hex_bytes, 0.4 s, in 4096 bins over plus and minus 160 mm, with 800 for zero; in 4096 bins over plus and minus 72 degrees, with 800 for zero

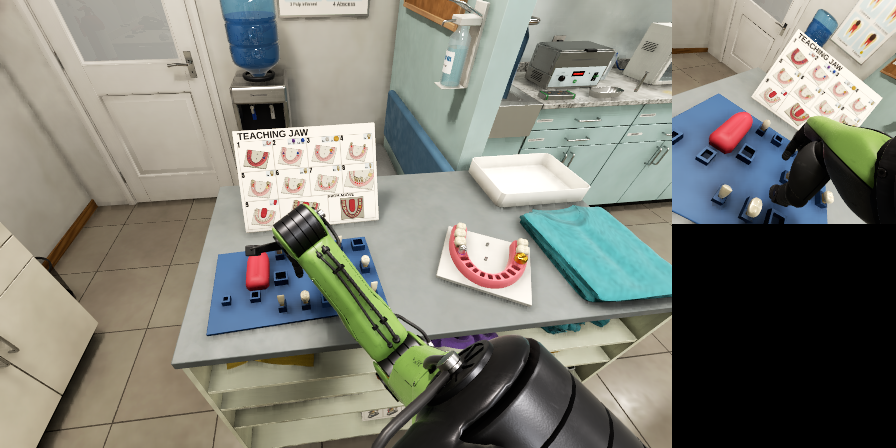R -84 531 458, 1 100 0, -14 0 99, 25, tips 14 19 124, 15 75 126, 7 44 74, -10 40 66. Base. Head -42 42. Camera 661, 0 67 74, 100 0 0

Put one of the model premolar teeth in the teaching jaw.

7D67BA7D27F880B7FDBCE80080080080080080080080080080080080064A7FC82E800800
